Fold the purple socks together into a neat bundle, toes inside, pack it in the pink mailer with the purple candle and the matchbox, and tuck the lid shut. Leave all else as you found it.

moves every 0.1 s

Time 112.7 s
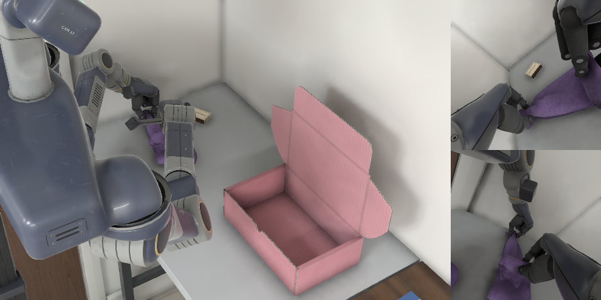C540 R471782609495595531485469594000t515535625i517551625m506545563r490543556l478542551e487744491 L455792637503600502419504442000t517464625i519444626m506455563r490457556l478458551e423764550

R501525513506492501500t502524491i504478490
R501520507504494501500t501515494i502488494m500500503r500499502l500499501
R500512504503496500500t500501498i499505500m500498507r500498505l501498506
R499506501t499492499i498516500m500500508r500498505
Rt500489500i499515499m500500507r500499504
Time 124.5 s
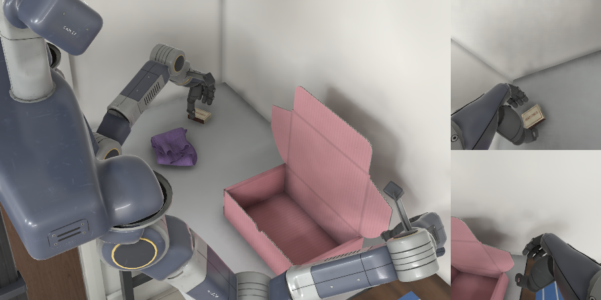C540 R588743487471573562590499543042t515518624i521575625m504575625r488576622l473578609e517751449 L490787641500600500447500415059t515490624i521416625m504416625r488416621l473417611e434758558

hold
R499500500 L499499500
hold
L499499500
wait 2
L499501499
L500502499
L500505499
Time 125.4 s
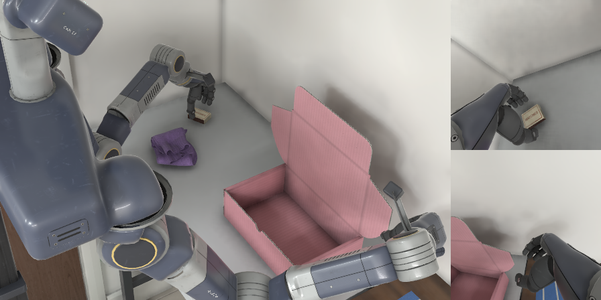C540 R588744487471573562590499543042t515518624i521575625m504575625r488576622l473578609e516751449 L490787641500600500447500415059t515490624i521416625m504416625r488416621l473417611e434758558

L500507499500501500500
L500509499
L500508499t500495500i500504500m500504500r500504500l499496498
L500505499t500487500i500512500m500512500r500512500l499504498
L500503499i500512500m500512500r500512500
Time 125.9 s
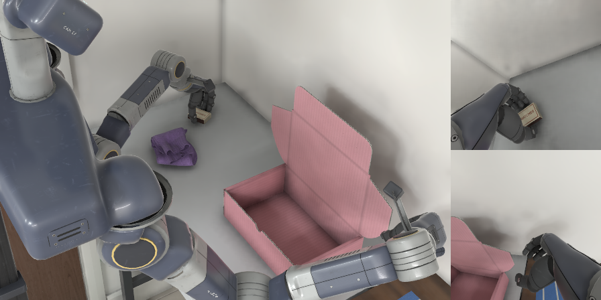C540 R588744487471573562590499543042t515518624i521575625m504575625r488576622l473578609e516751449 L490792641500600500447500415043t515482624i521424626m504424625r488424622l473420611e433759557

Lt500489500i500512500m500512500r500512500
Lt500490500i500513500m500512500r500512500l500508499
Lt500501500i500501500m500501500r500506500l500511500
Lt500496499i500501499r500501500
Lt500489497i500502498m500498498r500501500
